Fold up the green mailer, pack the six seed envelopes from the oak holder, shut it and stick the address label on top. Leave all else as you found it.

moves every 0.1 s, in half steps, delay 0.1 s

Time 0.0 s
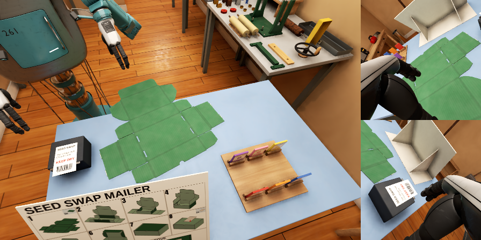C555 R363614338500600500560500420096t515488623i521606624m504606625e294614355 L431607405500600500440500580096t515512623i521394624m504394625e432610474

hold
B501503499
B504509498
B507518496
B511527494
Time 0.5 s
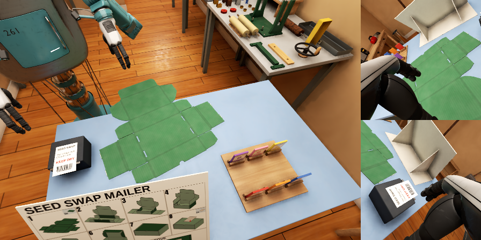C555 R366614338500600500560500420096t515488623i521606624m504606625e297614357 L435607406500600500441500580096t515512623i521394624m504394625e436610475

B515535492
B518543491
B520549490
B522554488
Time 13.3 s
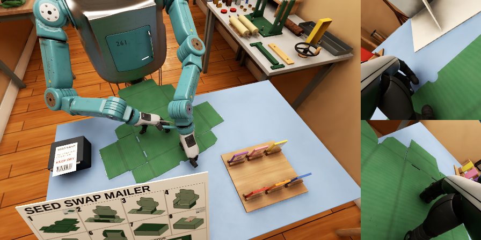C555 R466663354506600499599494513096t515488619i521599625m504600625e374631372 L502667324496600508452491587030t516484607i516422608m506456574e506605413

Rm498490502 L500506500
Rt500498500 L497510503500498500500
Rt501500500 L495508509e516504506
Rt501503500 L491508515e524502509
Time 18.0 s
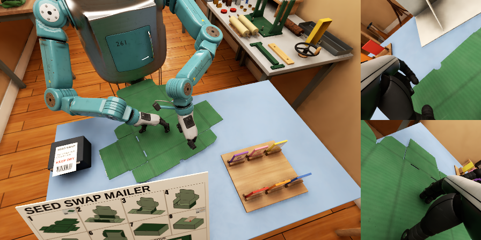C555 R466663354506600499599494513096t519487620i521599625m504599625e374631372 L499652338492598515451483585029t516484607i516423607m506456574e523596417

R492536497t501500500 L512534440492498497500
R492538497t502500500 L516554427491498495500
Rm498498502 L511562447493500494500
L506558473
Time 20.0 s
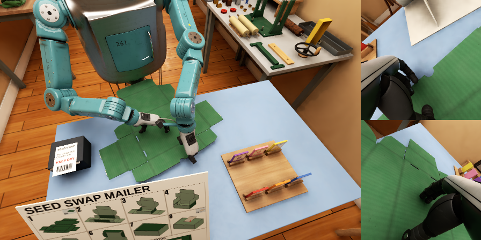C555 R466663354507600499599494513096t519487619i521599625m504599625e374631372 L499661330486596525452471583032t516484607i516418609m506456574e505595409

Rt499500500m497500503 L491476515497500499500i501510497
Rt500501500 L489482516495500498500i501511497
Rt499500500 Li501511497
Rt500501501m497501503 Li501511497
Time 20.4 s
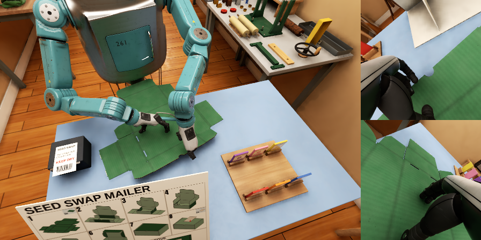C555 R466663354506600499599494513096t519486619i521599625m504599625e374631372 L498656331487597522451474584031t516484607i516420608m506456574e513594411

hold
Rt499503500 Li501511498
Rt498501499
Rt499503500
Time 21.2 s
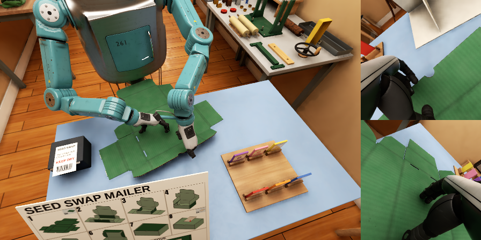C555 R466663354507600499599493513096t518487619i521599625m504599625e374631373 L498655332488597520451476584030t516484607i516422607m506456574e516594413

L484488533491500495500
Rt500500501 L488492542489500494500
Rt496502501 L494498551488500492500i500506500
Rt499499500 L500506555484500489500i500503501e552508538
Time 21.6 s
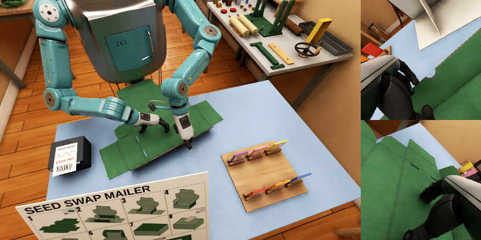C555 R465663354507600499599493513096t518487619i521599625m504600625e374631373 L495651339493599511450487586027t516484607i517428606m506456574e526596419

Rt497502500 L501508556482500488500i500501501
Rt499501501 L501510556485500491500i499500500
Rt501499500 L501514552i499499500
Rt499500501 L496518546503500501500i500499500
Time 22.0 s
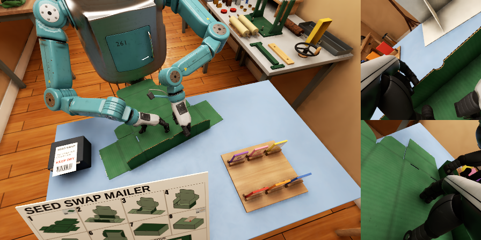C555 R465663354507600499599494513096t517487619i521599625m504600625e374631372 L495652350500600499450501586028t516484607i516426608m506456574e534598426

Rt501500500 L488520536509500505500i500499500
Rt500501500 L484526529511500506500
Rt500502500 L485530524511500506500i500500499
Rt501500500 L489532520i499500499
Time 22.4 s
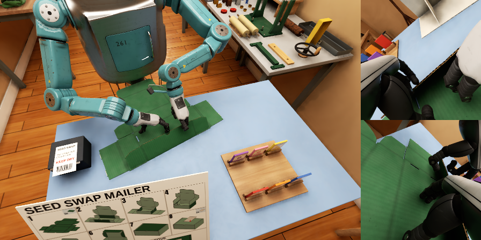C555 R465663354506600499599494513096t518487619i521599625m504600625e374631372 L493656358498600504450496586029t516484607i516423608m506456574e535601429

Rt500500501 L490534518e497510503
Rt501500501 L493534514
Rt499500500 L495528509i500505502
Rt502501500 L502510499i500506503
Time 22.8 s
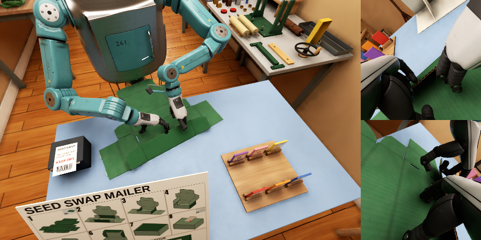C555 R465663354506600499599494513096t518487620i521599625m504600625e374631372 L492658360498600503449496586032t516484607i516418604m506456574e535601429

Rt501500500 L508488488504500500500i500507504
Rt503500500 L514478478499500498500
L519474469494500496500i500506502
L521476464489500494500
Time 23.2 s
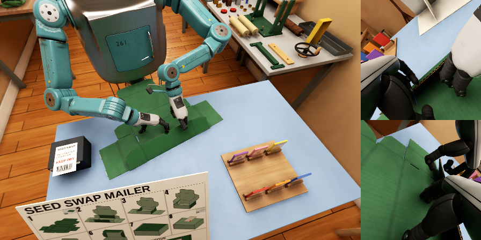C555 R465663354506600499599494513096t519487619i521599625m504600625e374631372 L493654358499600502449497586029t516484607i516423609m506456574e535599428

Rt501501500 L520480462488500492500i500503500
L519482465490500493500i500502499
Rt501500501 L517482470491500495500i500501499
Rt500499501 L513478479i500499499e504482494
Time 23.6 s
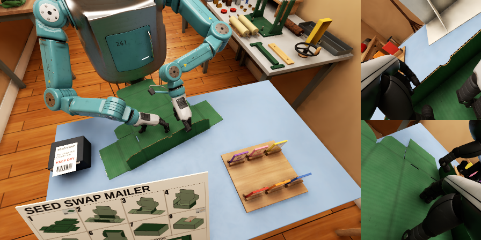C555 R465663354507600499599494513096t519487619i521599625m504600625e374631372 L497649350503600495449506586028t516484607i516426609m506456574e535597427

Rt501500500 L508472488497500499500i500499499
L505480491i500497499
Rt501501500
Rt500499500m497501502 L503502497
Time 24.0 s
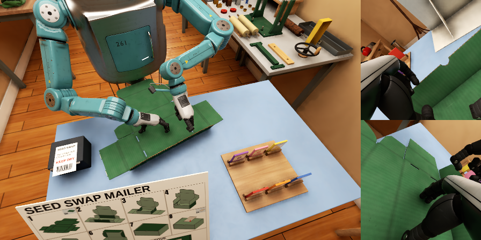C555 R465663354506600499599494513096t519486619i521599625m504600625e374631372 L499644348504600492449509586029t516484607i516424608m506456574e536594426

Rt502500501 Li500499500
Rt501502501 L504504498
Rt501500500 L538506501502500510500
Rt500502500 L581508505504500523500
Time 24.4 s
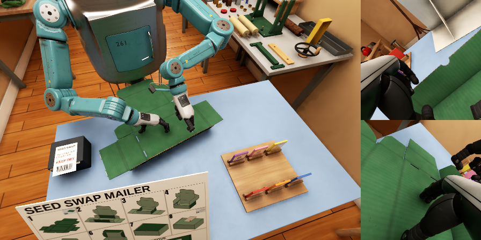C555 R465663354506600499599494513096t520486620i521599625m504600625e374631372 L499645348504600493450508586030t516484607i516423608m506456574e537594428

Rt498499500m497500503 L609510508504500529500
Rt499501500 L609510508504502529500e551490565
Rt501500500 L589524508504500524500e535496552
Rt502502500 L564544511504500518500e520510539
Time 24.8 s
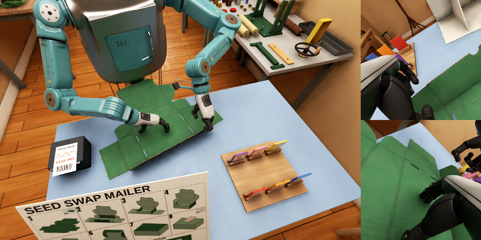C555 R466663354506600499599494513096t519486619i521599625m504599625e374631372 L520646351484599496450496586030t516484607i516422608m506456574e548593441

L530566517502500510500e507526530
Rt500499500 L504574523e502532523
Rt501500501 L492554517
Rt499499500 L496526506
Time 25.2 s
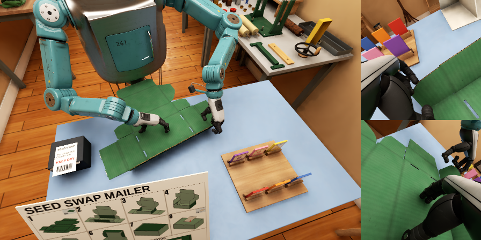C555 R465663354507600499599493513096t519486619i521599625m504599625e374631372 L525657355479598496450493586030t516484607i516422608m506456573e549598446

Rt500503500 L495524504503500503500
Rt502502500
Rt502501501m497501502 Lm500501502
Rt498500501 L494524505
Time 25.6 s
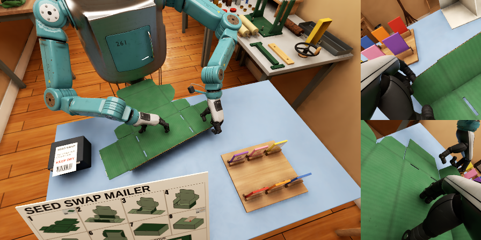C555 R465663354507600499599493513096t519487619i521599625m504600625e374631372 L525657355478598495450493586030t516484607i516422608m506456572e549598446

Rt498499501 L491520513503500503500m500501503
Rt499501501 L485516524502500505500
Rt501501501 L477512532499500512500m500501503
Rt501502500 L473508536495498518500m500501503
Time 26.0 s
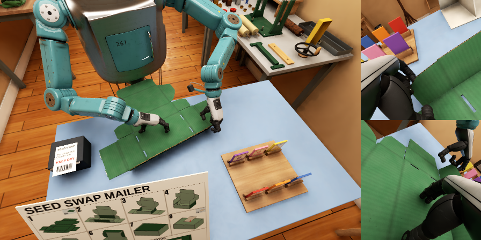C555 R465663354506600499599494513096t519486620i521599625m504600625e374631372 L523656357477597494450493586030t516484607i516422608m506456573e551599450

L463504534491498524500
R494538496t499501500 L453500528490502526500m500501503
Rt501500500 L444500516489516514500
Rm498501502 L441502505488532497500
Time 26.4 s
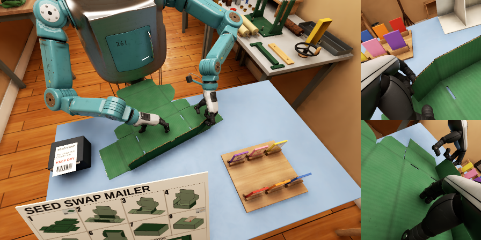C555 R466663354507600499599494513096t519486619i521599625m504599625e374631372 L515655364463592487451493587029t516484607i516422608m506458575e553601458

Rt501501501 L446506491484540483500
Rt499499500 L456508480480540476500m500499499e491502480
Rt499501500 L463514471480538470500m500499498
Rt499500500 L469518461478536466500
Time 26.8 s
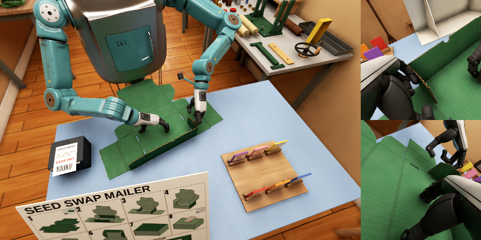C555 R466663354506600499599494513096t520486619i521599625m504600625e374631372 L505656363472595484477510597029t516484607i516422608m506457576e551602454

Rt499501500 L480522456480532470500
Rt501500500 L491520456480530476500
Rt499502501 L499518459486522484500
Rt501500500 L504516465495514494500
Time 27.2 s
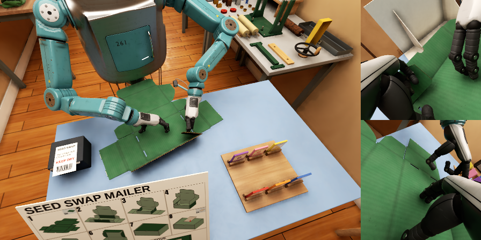C555 R466663354506600499599494513096t520486619i521599625m504600625e374631372 L501659354487596474504526596029t516484607i516423608m506457575e547605449

Rt500502501 L505510476
Rt500499500m497500502
Rt499503500
Rt499502500
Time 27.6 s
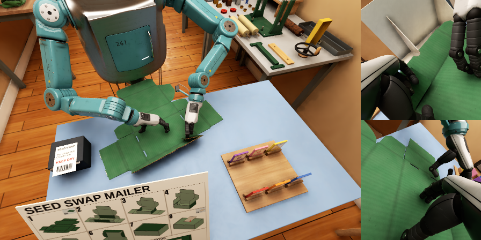C555 R465663354506600499599494513096t520486619i521599625m504600625e374631372 L502661350488596474508527596029t516484607i516423608m506457575e547604447

Rt499501500
Rt501500501 L505504491i499499500
Rt497503501 L509506485
Rt499501501 L508508488
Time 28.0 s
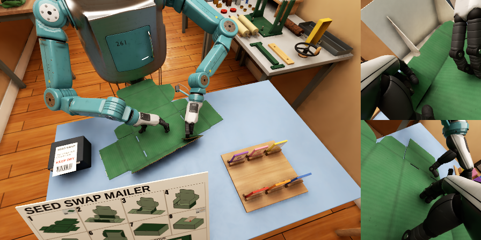C555 R465663354506600499599494513096t520486619i521599625m504600625e374631372 L502661350488596474508528596029t516484607i516422608m506457575e546604446

L505506496
Rt499501501 L499492518504492505500
Rt499500500 L498474540509480509500
Rt500501500 L514464546516470521500
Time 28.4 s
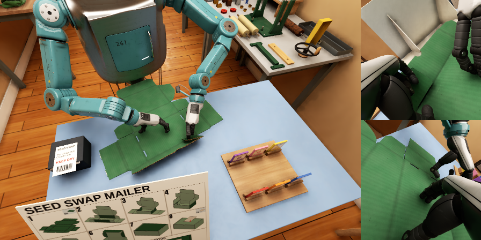C555 R465663354506600499599494513096t519486619i521599625m504600625e374631372 L502659352487596475503526597030t516484607i516422608m506457575e548604449

Rt502500500 L537462538524462535500e528470533
Rt500500501 L550456528526462539500e528458529
L549446517522468534500e525456522
Rt501501501 L538448507516486521500
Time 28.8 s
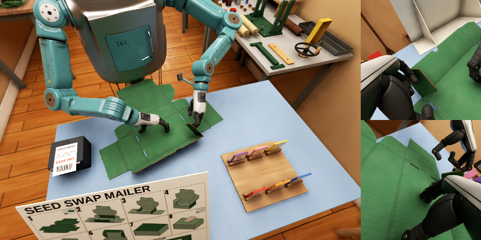C555 R466663354506600499599494513096t520486619i521599625m504600625e374631372 L509650360470594484474508596030t516484607i516422608m506457575e553597455

Rt500502500m497499503 L522460499508508507500t500501501i500499501
L512476501501536497500t499503502i499498502
Rt500503500 L505486511496560495500
Rt499500500 L505490515493568494500e506474504
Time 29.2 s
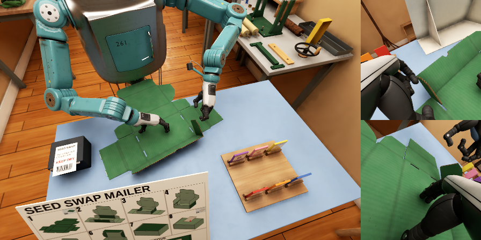C555 R466663354506600499599494513096t520486619i521599625m504600625e374631372 L513642362464593493487503599032t516485608i515420609m506457575e556590457

Rt499503501 L505492515493566494500
Rt498501501 L501494517492570493500
Rt497503501 L496498521492578493500
Rt499500501 L495500524492580493500
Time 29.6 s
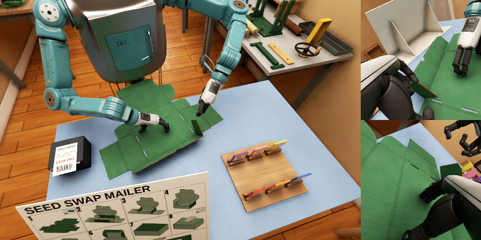C555 R465663354507600499599494513096t519487619i521599625m504600625e374631373 L513640366468595503530507595034t515487609i515420610m506457575e556589456

Rt500502501 L494502525492580493500
Rt501501501 L493506527493570494500
Rt502501500 L491512528494558496500i500500501
L489518529496544495500t500502503i500499503
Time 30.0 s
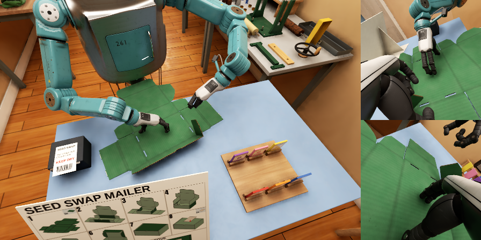C555 R466663354506600499599494513096t519486619i521599625m504600625e374631372 L512640374478597513580510560034t515487609i515420610m506457575e552593449

Rt501500500 L487524530498530496500e499502498
Rt501501501 L480538538501518497500
Rt500500501 L472554550
Rt501501501 L463570565500502500500
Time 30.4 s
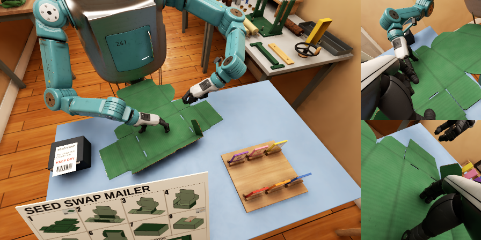C555 R466663354507600499599494513096t519486619i521599625m504599625e374631372 L508646382484597515590508542036t515489612i515418613m506457575e552595452

Rt500500501 L459578571
Rt500502500 L467562554
Rt498501500 L485530524
hold
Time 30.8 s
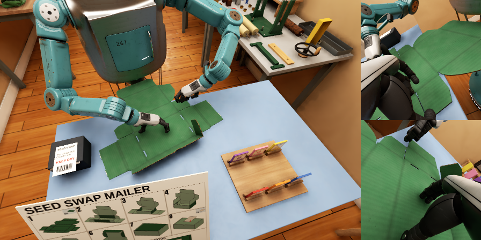C555 R466663354506600499599494513096t519486619i521599625m504599625e374631372 L500659395484598515590509542036t515488612i515418613m506457575e553600460

Rt499501500
Rt501500500
hold
Rm497500503
Rt500504501 L504502494
Rt501500500
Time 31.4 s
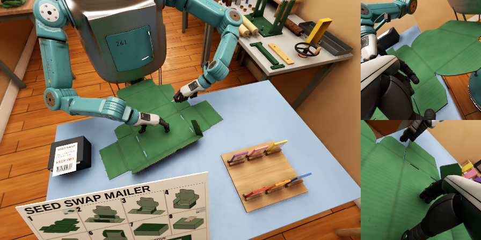C555 R466663354507600499599494513096t519486619i521599625m504599625e374631372 L500659395484598515590509542036t515488612i515418613m506457575e553600460

Rt502501501 L503502497
Rt502500501
hold
Rt500503500 L501506497
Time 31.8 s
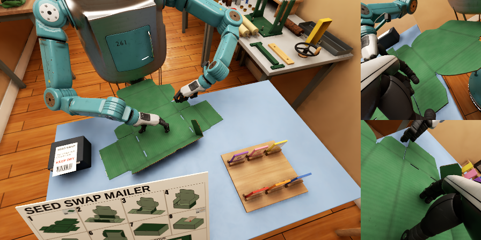C555 R466663354507600499599494513096t520486620i521599625m504599625e374631372 L500659395484598515590509542036t515488612i515418613m506457575e553600460

Rt499502500 L500522496e498502495
Rt500503500 L498536495
L498536495
Rt498503501 L498526496
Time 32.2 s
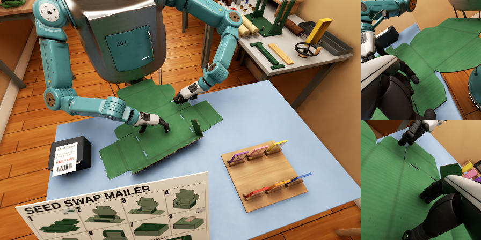C555 R466663354507600499599493513096t519487619i521599625m504600625e374631373 L500664395484597515590509542036t515488612i515418613m506457575e552602459

Rt500500501 L495514494
Rt499499501 L489506490
L486506489t499499500
Rt501499500 L486506489
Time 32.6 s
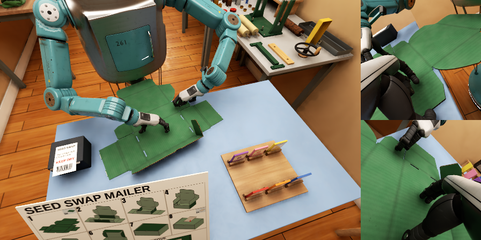C555 R466663354507600499599493513096t519486620i521599625m504599626e374631373 L498665394484598515590508542037t516489612i515418613m506457575e551603458

Rt501503500
Rt499501500m498500502
Rt501503500 L496500495502500499500t498497499
Rt501501501m498501502 L493492494503500497500t497496499
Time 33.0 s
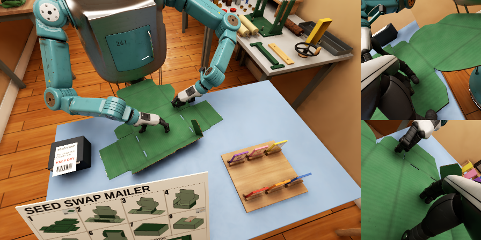C555 R466663354507600499599493513096t519487619i521599625m504599626e374631373 L497665393485598515590508543038t517490612i515418613m506457575e551603457

Rt499500500 L492480493505500491500
Rm497501502 L487470491507500486500t497495499
Rt497503501 L481466487508500483500
Rt498501501 L474464481509500481500t498494498
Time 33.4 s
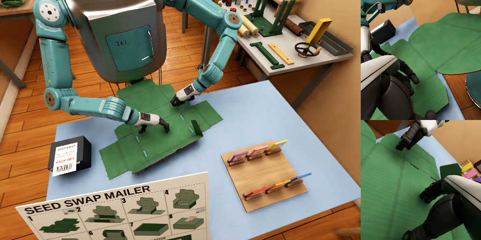C555 R466663354507600499599494513096t518486619i521599625m504599625e374631373 L496661393493598519590498543038t516491613i515418613m506457575e552599453

Rt499503501 L468464477510502482500
Rt499500500 L462468473509502485500t498493497
Rt502500500 L456476471506500489500t497493497e477478444
Rt501499500 L451484469504500494500t497493497e474484448
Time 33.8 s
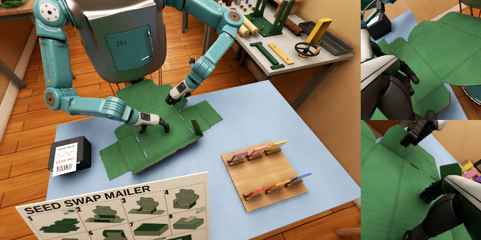C555 R466663354506600499599494513096t517487619i521599625m504600625e374631373 L491653389506597526589483542038t516490612i515419613m506457575e548593442

L449494468
Rt502503501 L452504471500502504500t497495499
Rt504502501m498500502 L458512471495500513500t497498501
L462514473488500523500
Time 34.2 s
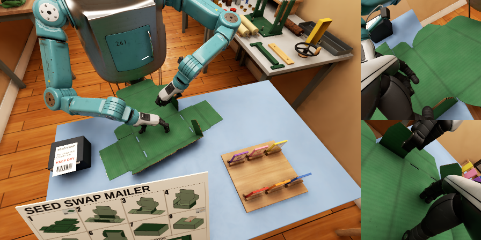C555 R465663354506600499599494513096t518487619i521599625m504600625e374631372 L480650383507596526589483542031t515484609i515419613m506457575e543593434

Rt501502500 L467518475484500533500t498502502
Rt502501500 L470522478482500539500t499503502
Rt501500500 L478526481481500541500t499505502
L483530486482500539500t500505502
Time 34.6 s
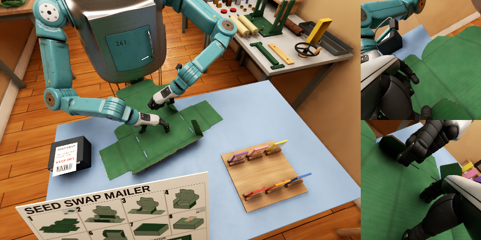C555 R465663353506600499599494513096t519487619i521599625m504600625e374631372 L472653378484598515590508542031t513483610i515419613m506457575e542604438

Rt500499500 L488534488489498525500t501506502
Rt503501500 L489534490
Rt502500500 L491528491499500503500
Rt501501501m498499503 L498520495t501502500e496504495
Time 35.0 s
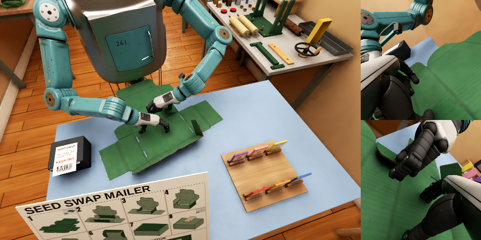C555 R466663354506600499599494513096t519487619i521599625m504600625e374631372 L468659376470595509588524542037t514489613i515419613m506457575e539611441

Rt501499500 L500510496
Rt502500501 Lt501500499
hold
Rt502502500
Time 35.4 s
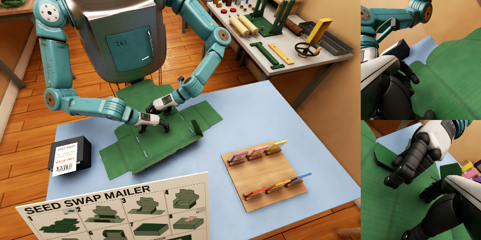C555 R466663354506600499599494513096t519486619i521599625m504599625e374631372 L468661376470595509588524541037t515490612i515419613m506457575e539610440

Rt500502500
Rt500501500 Lt501499500
Rt501501501 L507486501504500494500
Rt500500501 L519460507508500483500
